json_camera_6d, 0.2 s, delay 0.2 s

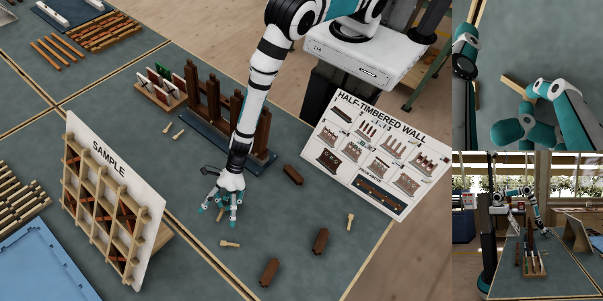R -7 198 1078, -23 89 39, 83 -4 56, 69, tips 0 -94 146, 11 -6 145, -13 -17 93, -8 9 145, -104 -34 136. Base. Camera 1007, -1 -59 -81
{"arm": {"position": [-0.007, 0.198, 1.078], "rotation": [-0.513, -0.449, 0.732, 0.828, -0.035, 0.559], "gripper": 0.069, "thumb": [0.000, -0.094, 0.146], "index": [0.011, -0.006, 0.145], "middle": [-0.013, -0.017, 0.093], "ring": [-0.008, 0.009, 0.145], "little": [-0.104, -0.034, 0.136]}, "base": [0.000, 0.000, 0.000]}

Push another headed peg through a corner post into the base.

{"arm": {"position": [-0.014, 0.164, 1.052], "rotation": [-0.495, -0.449, 0.744, 0.836, -0.013, 0.549], "gripper": 0.054, "thumb": [0.000, -0.094, 0.146], "index": [0.002, -0.001, 0.139], "middle": [-0.013, -0.017, 0.093], "ring": [-0.001, 0.003, 0.139], "little": [-0.104, -0.034, 0.135]}, "base": [0.000, 0.000, 0.000]}
